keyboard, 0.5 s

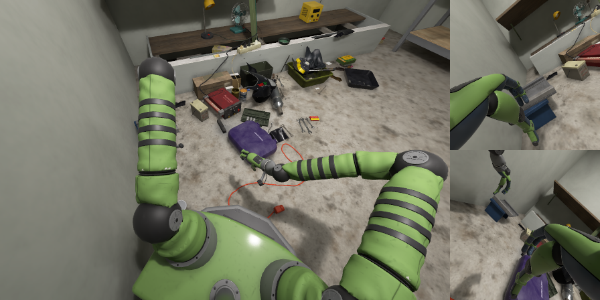R 133 808 468, -8 92 37, -67 -33 67, 70, tips 15 -2 145, 23 83 144, 6 83 144. L -346 820 604, -17 93 34, 42 38 -83, 64, tips 15 -2 145, 23 -80 144, 6 -81 144. Camera 1130, 0 82 57, 100 0 0

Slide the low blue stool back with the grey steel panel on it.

esc
